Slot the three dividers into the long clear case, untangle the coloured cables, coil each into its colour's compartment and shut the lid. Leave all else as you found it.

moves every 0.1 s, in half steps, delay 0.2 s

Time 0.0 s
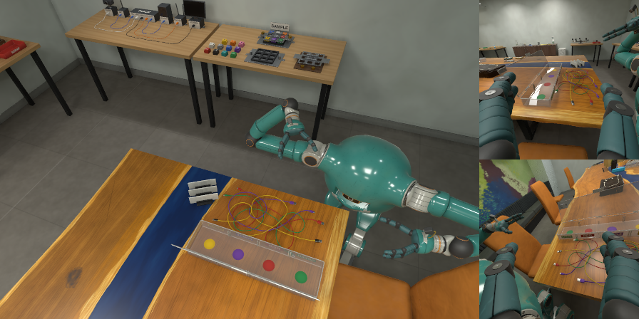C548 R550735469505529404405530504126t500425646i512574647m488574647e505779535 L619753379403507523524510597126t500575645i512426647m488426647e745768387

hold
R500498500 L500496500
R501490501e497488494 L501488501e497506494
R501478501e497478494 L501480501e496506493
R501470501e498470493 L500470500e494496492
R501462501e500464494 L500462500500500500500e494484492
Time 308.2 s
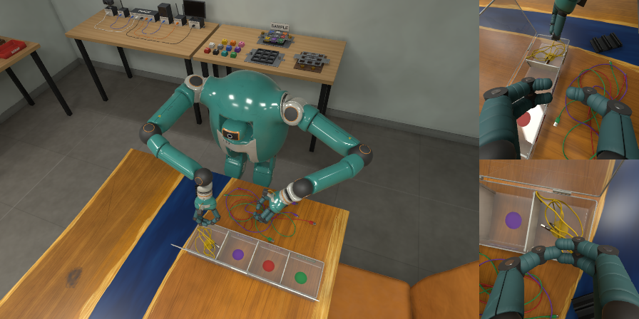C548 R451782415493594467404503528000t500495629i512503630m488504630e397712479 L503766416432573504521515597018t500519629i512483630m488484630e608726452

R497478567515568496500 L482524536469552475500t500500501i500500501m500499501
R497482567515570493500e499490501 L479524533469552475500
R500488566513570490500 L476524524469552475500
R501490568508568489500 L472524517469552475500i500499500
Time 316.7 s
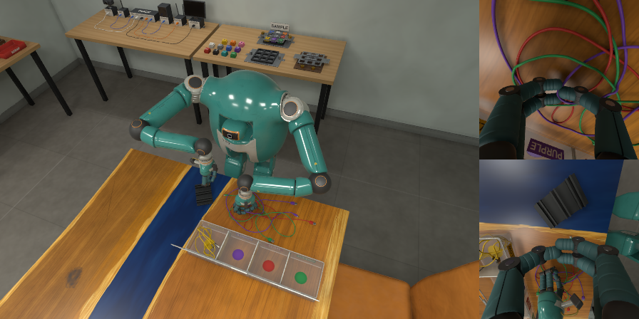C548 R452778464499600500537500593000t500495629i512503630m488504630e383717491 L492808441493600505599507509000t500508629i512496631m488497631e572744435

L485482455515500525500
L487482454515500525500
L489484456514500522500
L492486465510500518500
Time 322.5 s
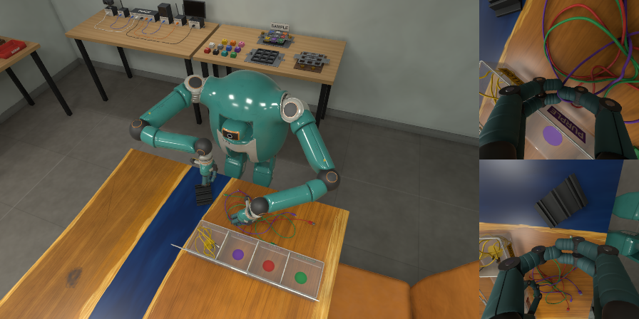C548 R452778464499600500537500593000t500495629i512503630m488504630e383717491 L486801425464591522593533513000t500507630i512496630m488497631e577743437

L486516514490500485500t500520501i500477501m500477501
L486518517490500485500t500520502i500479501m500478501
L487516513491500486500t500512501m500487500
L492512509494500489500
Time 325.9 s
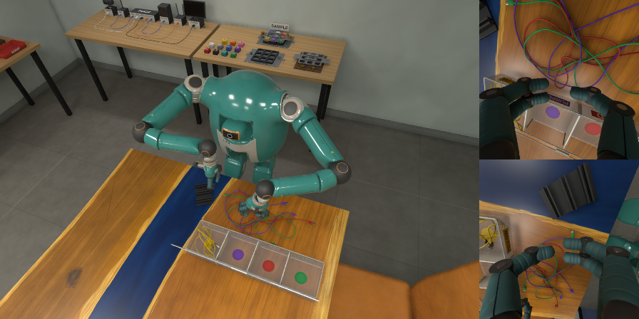C548 R460779459501600495512505599015t500483630i512515631m488515630e389718486 L503786425478597514592525470026t500523629i512480631m488480631e588729437

R557508467487448499500i500501500 L551494491483578514500t500496500i500505500m500505500
R557510467487446499500 L551496491485580513500t500496500i500505500m500505500
R555510467489446497500 L551496491485580513500t500496500i500505500m500505500
R553512468489446497500 L551496491483580514500t500496500i500505500m500505500
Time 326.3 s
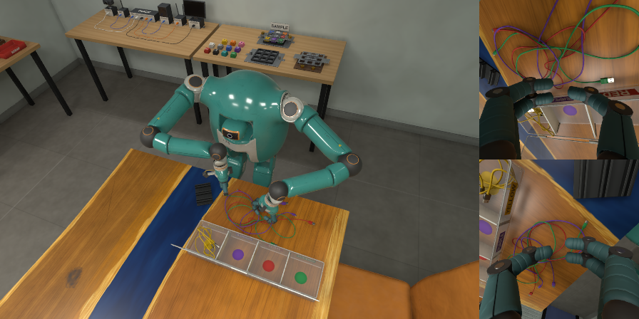C548 R472781452505599488472513595017t500482630i512516631m488516630e398719479 L514785423476596516555527421016t500519630i512486631m488486631e597723442

R549516472490450499500 L551496491482580513500t500496500i500505500m500505500
R546522475493458499500 L549496492483578512500t500496500i500505500m500505500
R542528477501474504500 L547496492486574512500t500495500i500505500m500505500
R539534480513492510500 L539496491486566512500t500495500i500505500m500504500
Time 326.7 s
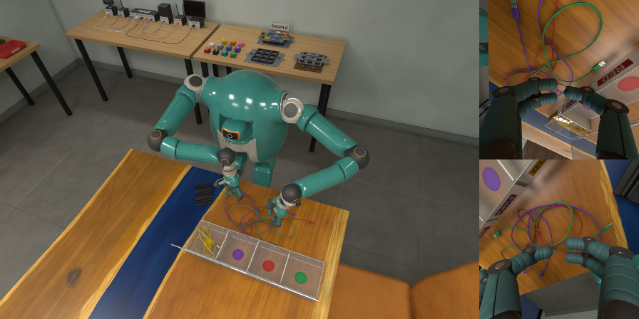C548 R483785445511598485439519577017t500482630i512517631m488516630e406720476 L525784421476595518498519402006t500515630i512491631m488492631e604720446

R535538484516500512500 L528498494492546509500t500495500
R532540487516500512500 L516498498496524504500t500495500
R522532491513500510500 L506500500499510501500t500495500
R514522494507500507500 Lt500499499i500502499m500502499
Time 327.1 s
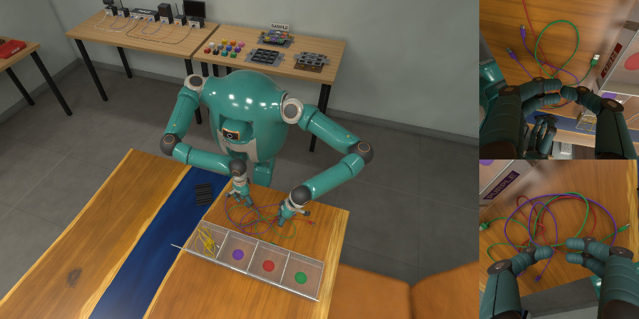C548 R491793441503600496435505576017t500482630i512517631m488516630e421724471 L531783420477595520463511408000t500509630i512496631m488495631e607718449

R506512497503500503500 Lt500497497i500503498m500504498
R503504500 Lt500497497i500504498
Lt500496497i500503498m500504498
Lt500500499i500500499m500501500
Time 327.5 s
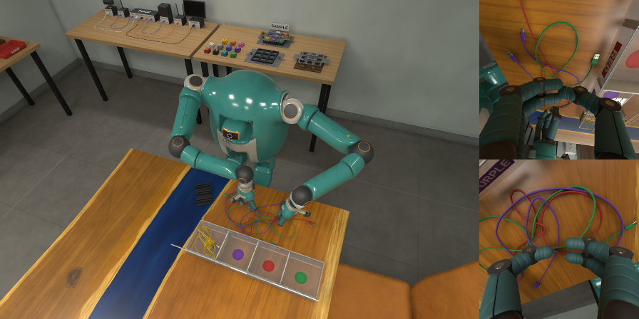C548 R493796441500600499435501576017t500482630i512517631m488516630e426725471 L532783420477595521462511408000t500506629i512498630m488498630e607718449

Lt500500499m500499500
Lt500499500m500500499
R500504500 Lt500499500i500501500m500500499
R500522497500504500500 Li500501500m500501500
R501540496501506501500
R501550496500506500500
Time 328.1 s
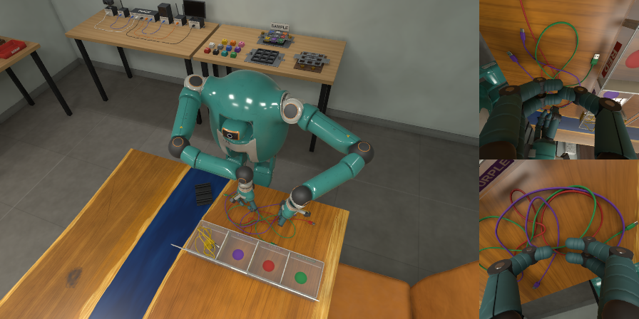C548 R493798440500600499436501577017t500482630i512517631m488516630e427726471 L531783420477595521462511408000t500507629i512497630m488497630e607718449

R501552499500506500500
R500546500
R501534499
R500518500
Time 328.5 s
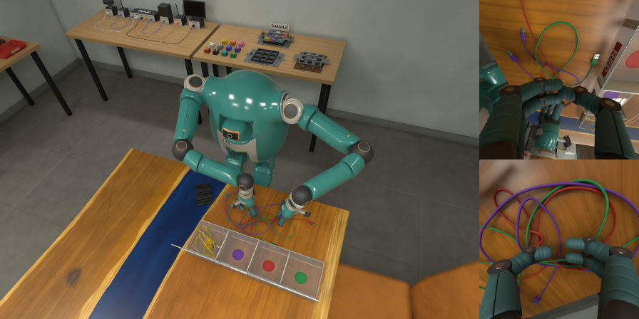C548 R493809440500600500439500579017t500482630i512517631m488516630e429732472 L531783420477595521462511408000t500507629i512497630m488497630e607718449

R500506500
hold
hold
hold
R500502500
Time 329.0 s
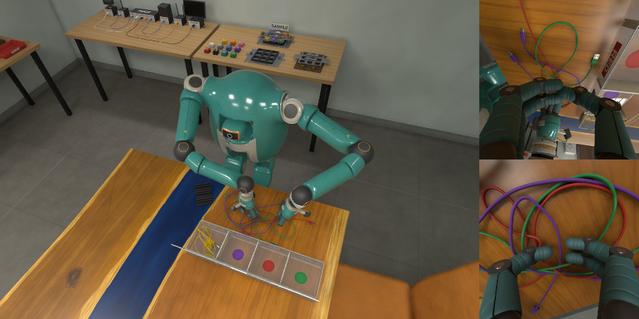C548 R493811440500600500439500579017t500482630i512517631m488516630e430733473 L532783420477595521462511408000t500507629i512497630m488497630e607718449

R500506500
R500508500
R500508500
R500508500
R500510500
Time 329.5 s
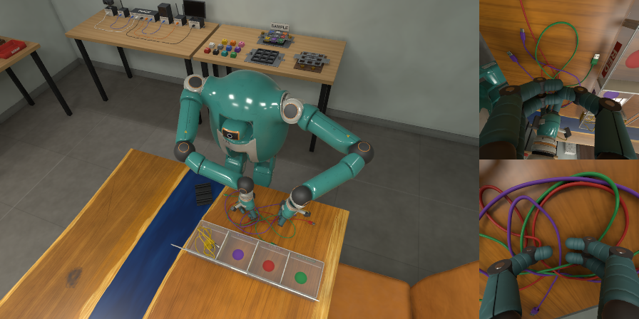C548 R493813440500600500439500579017t500482630i512517631m488516630e430734473 L532783420477595521462511408000t500507629i512497630m488497630e607718449

R500510500
R500498500
hold
hold
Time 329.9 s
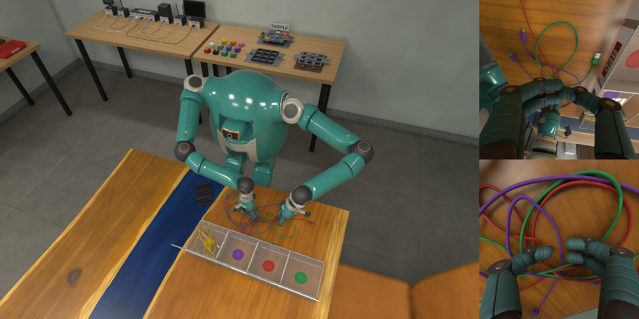C548 R493813440500600499439500579017t500483629i512517631m488516630e430734473 L531783420477595521462511408000t500507629i512497630m488497630e607718449

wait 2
R500502500
Rt500505500i500495499m500495500
hold
Rt500505500i500495500
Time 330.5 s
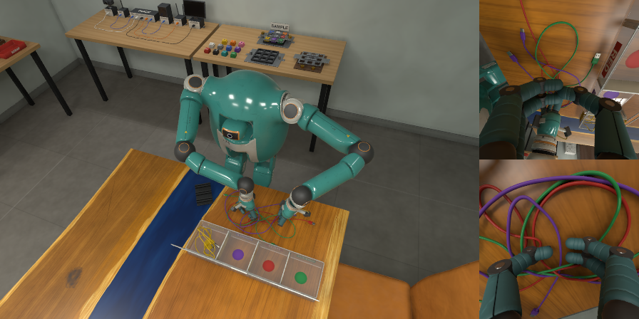C548 R493813440500600500439500579015t500483629i512516631m488515630e430734473 L532783420477595521462511408000t500507629i512497630m488497630e607718449

Rt500504500i500495500m500495500
Ri500496500m500495500
Rt500503500i500495500m500495500
Rt500504500i500495500m500495500
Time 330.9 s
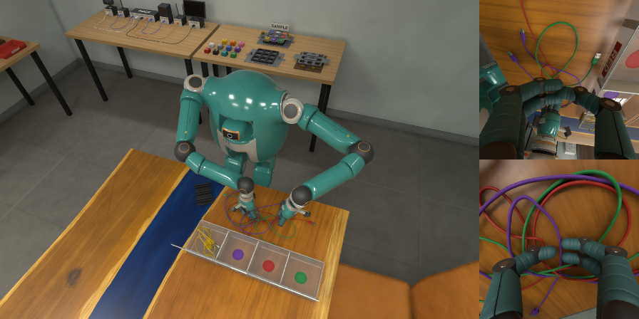C548 R493813440500600500439500579004t500488630i512510630m488509630e430734473 L532783420477595521462511408000t500507629i512497630m488497630e607718449

Rt500504500i500495500m500495500
Rt500504500i500495500m500495500
R500502500t500505500i500495500m500495500
Rt500505499i500495500m500495500
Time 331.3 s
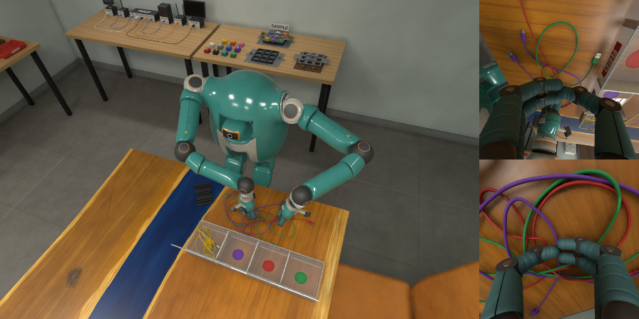C548 R493813440500600500439500579000t500491630i512505631m488505631e430734473 L531783420477595521462511408000t500507629i512497630m488497630e607718449

Rt500502498i500498499m500498499
Rt500505496i500496497m500496497
Rt500507495i500495496m500495496
hold
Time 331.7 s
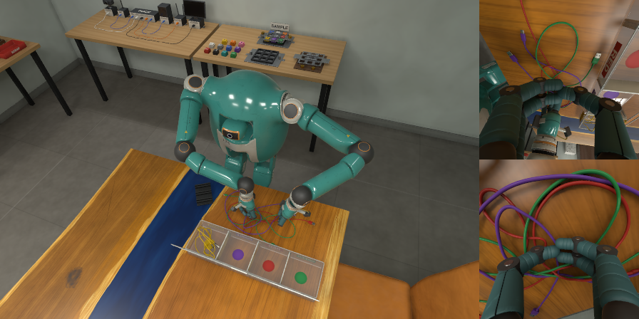C548 R493813440500600500439500579000t500492630i512503631m488503631e430734473 L532783420477595521462511408000t500507629i512497630m488497630e607718449

Ri500495497m500495497
hold
R497498500
R493486499500502500500
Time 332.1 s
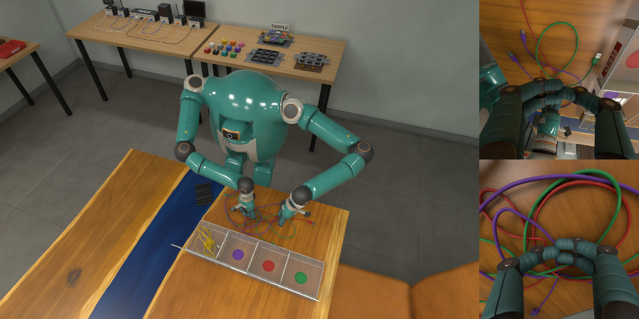C548 R493813440500600500439500579000t500492630i512503631m488503631e430734473 L532783420477595521462511408000t500507629i512497630m488497630e607718449

R490476493497502497500 L497502503
R489474492494500492500 L487508513497500497500
R484478493490500485500 L479516522494500497500
R479480493484502476500 L473518524494500497500
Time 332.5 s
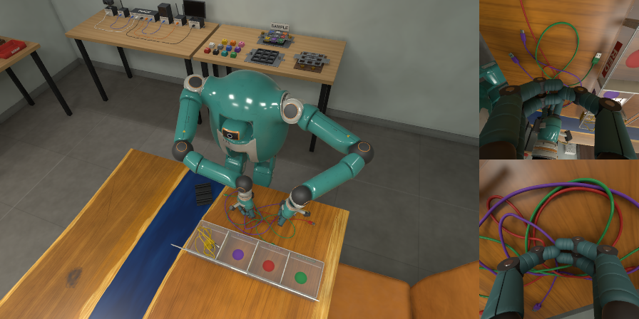C548 R492809439502600498440503580000t500493630i512503631m488503631e426732473 L531784421478595520462510408000t500507629i512497630m488497630e606718449

R477480492480502472500 L474518527494500497500
R477480492477500469500 L472518529494500497500
R477482492478500471500 L472520529494500497500
R479484493481500473500 L474520527494500497500
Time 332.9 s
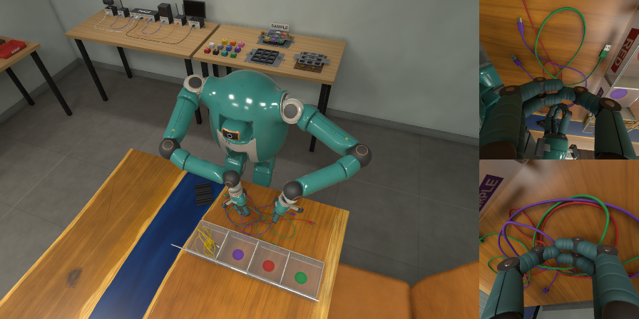C548 R487805437522596483443527578000t500493630i512503631m488503631e409733478 L525788427480597515462507408000t500507629i512497630m488497630e605722448

R484486493484500479500 L476518524494498497500
R490492496491500486500 L480514520497498497500
R496498499496500493500 L487510513497500497500
R499500499497500497500 L494504506
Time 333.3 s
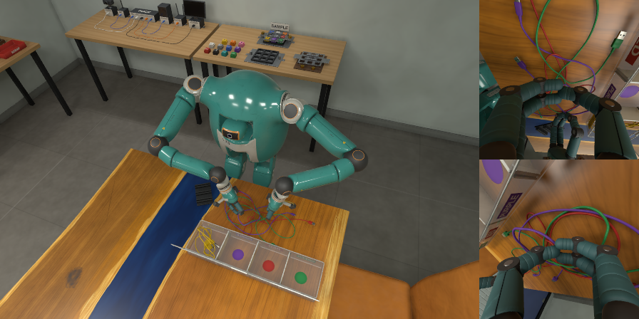C548 R484802435537589473448544574000t500493630i512503631m488503631e398736485 L519792432482598512463504407000t500507629i512497630m488497630e602726446

hold
L500500500
hold
hold
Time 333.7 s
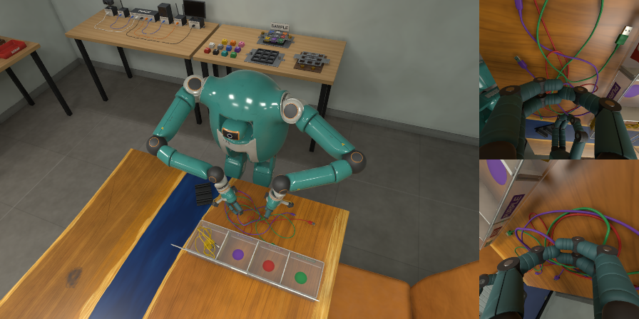C548 R484802435538588471449546573000t500493630i512503631m488503631e397737486 L519792433482598511463503407000t500507629i512497630m488497630e601727445

hold
L500502500
L499512504497500494500
L496522510494500489500
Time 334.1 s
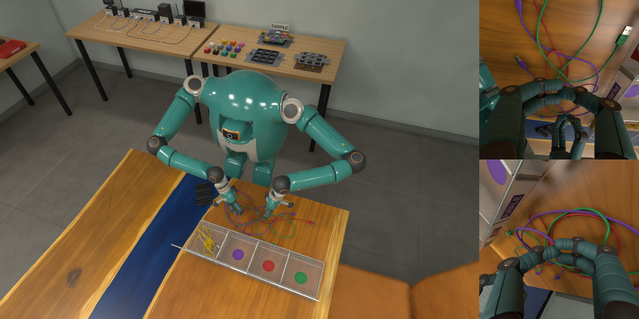C548 R484802435538588471449545573000t500493630i512503631m488503631e397737485 L519793433482598511463503407000t500507629i512497630m488497630e601727445

L492534514490500482500
L492542517486500478500
L493542516487500482500
L494538509493500490500
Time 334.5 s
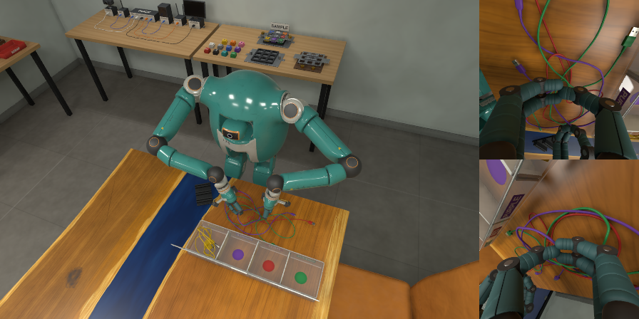C548 R484802435538588471449545573000t500493630i512503631m488503631e397737485 L518800435495600503463501407000t500507629i512497630m488497630e595733442

L499540504497500494500
L500538500
L500522500
L500508500
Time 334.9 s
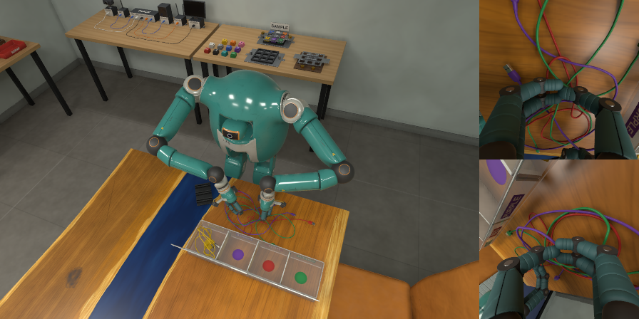C548 R484802435538588471449545573000t500493630i512503631m488503631e397737485 L517808436500600500463500407000t500507629i512497630m488497630e591738442

hold
hold
hold
L500504500
L500508500
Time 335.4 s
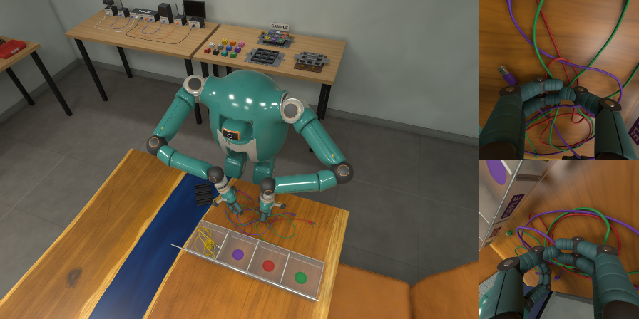C548 R484802435538588471449545573000t500493630i512503631m488503631e397737485 L517809436500600500463500407000t500507629i512497630m488497630e591739442

L500508500
L500508500t500499499i500503499m500503499
L500510500t500497498i500504498m500504498
L500510500t500496498i500505498m500504498
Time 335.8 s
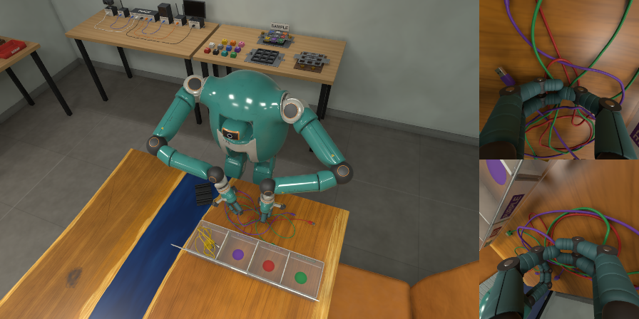C548 R484802435538588471449545573000t500493630i512503631m488503631e397737485 L517811436500600500463500407000t500507629i512497630m488497630e591740443

L500508500
L500508500i500503499
L500510500
L500510500
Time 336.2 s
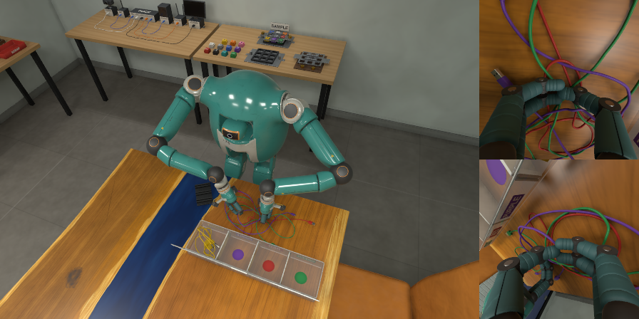C548 R484802435538588471449545573000t500493630i512503631m488503631e397737485 L517813436500600500463500407000t500506628i512499629m488498630e591741443

L501498501
hold
hold
hold
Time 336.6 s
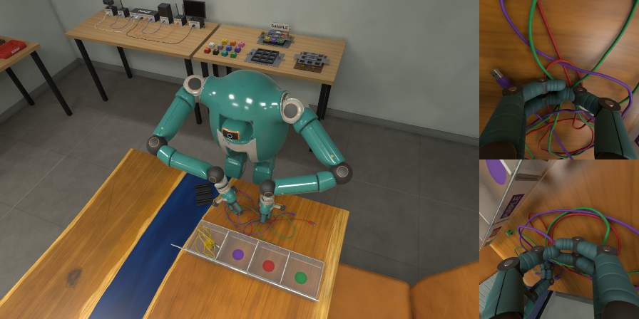C548 R484802435538588472449545573000t500493630i512503631m488503631e397737485 L517813437500600500463500407000t500506628i512500629m488498630e591741443

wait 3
L500502500
L500504500
hold
L500504500i500502499
hold
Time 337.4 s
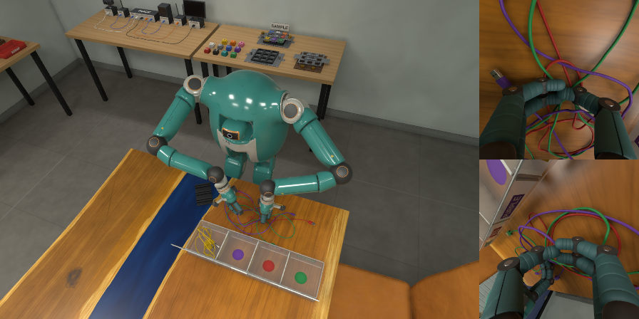C548 R484802435538588471449545573000t500493630i512503631m488503631e397737485 L517813436500600500463500407000t500505628i512500629m488498630e591741443

hold
R490490496499500499500 Lm500504498
R481480490497500497500
R476476488497500497500 L501504501
R476476488499500496500
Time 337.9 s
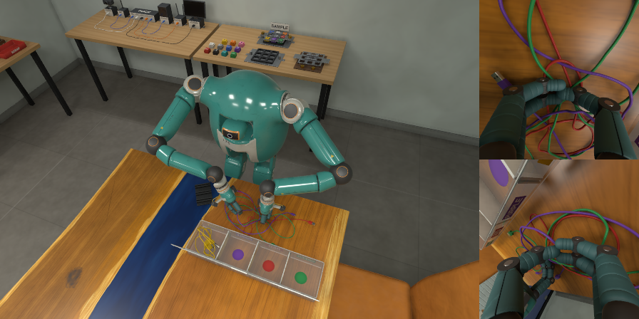C548 R482800434538587470449547573000t500493630i512503631m488503631e395735486 L517813436500600500463500407000t500505628i512500629m488499630e590741443

R476476488497500494500 Li500502499
R477476486
R480478489497500497500 L501506501
R483482492497500497500
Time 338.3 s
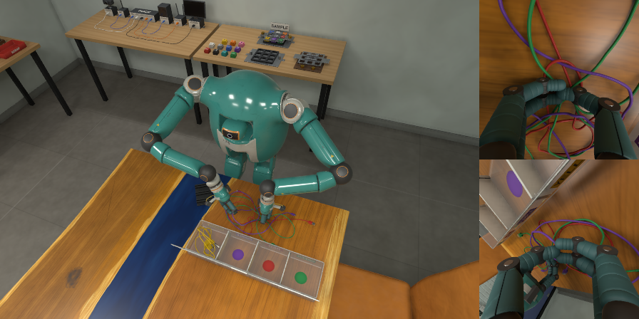C548 R477794432541586469451550572000t500493630i512503631m488503631e390732488 L517813436500600500463500407000t500505628i512501629m488499630e591741443

R490490496 L501504501
hold
hold
hold
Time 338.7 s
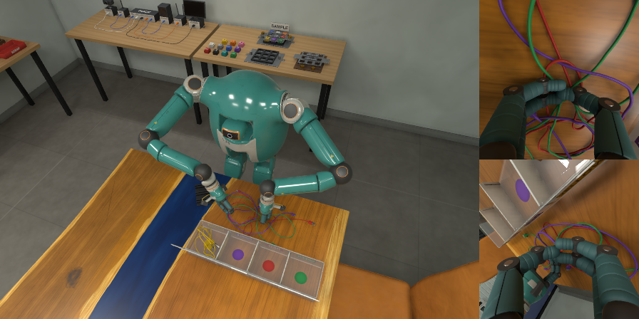C548 R474792431542585468452551571000t500493630i512503631m488503631e388731490 L517813436500600500463500407000t500505628i512501629m488499630e591741443

hold
R499498499
R497498497
R497498497 L501506501
R496496499
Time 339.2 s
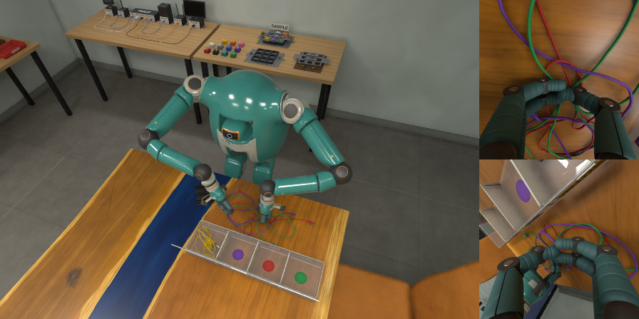C548 R474791430542585468452551571000t500493630i512503631m488503631e388731490 L517813436500600500463500407000t500505628i512501629m488499630e591741443

hold
R499498499
R497498497
R497496497
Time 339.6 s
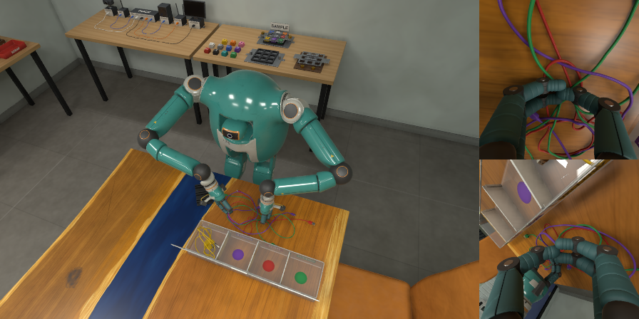C548 R474791430542585468452551571000t500493630i512503631m488503631e388730490 L517813436500600500463500407000t500505628i512501629m488499630e591741443

R497496497 L501504501
hold
R496498499
R496498499
